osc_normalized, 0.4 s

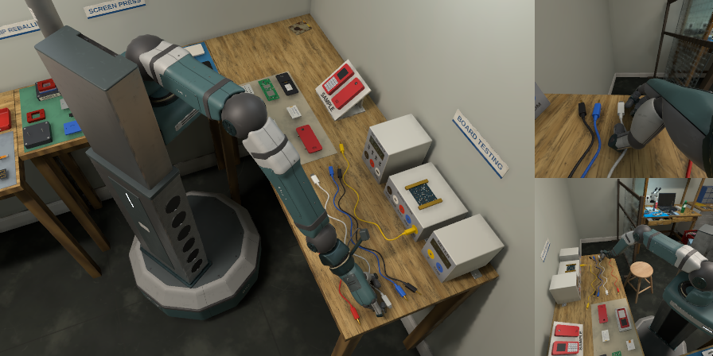R 18 -764 799, 45 -50 -74, -74 -67 1, 23, tips 17 21 106, 17 73 107, 6 44 74. Base. Camera -453 -775 1908, 44 35 -83, 60 -80 -2

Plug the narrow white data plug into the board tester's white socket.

[-0.017, 0.014, -0.010, 0.260, 0.283, 0.265, 0.61, 0.001, 0.009, -0.003, 0.000, -0.025, 0.001, 0.000, 0.000, 0.013, 0.000, 0.000, 0.000]
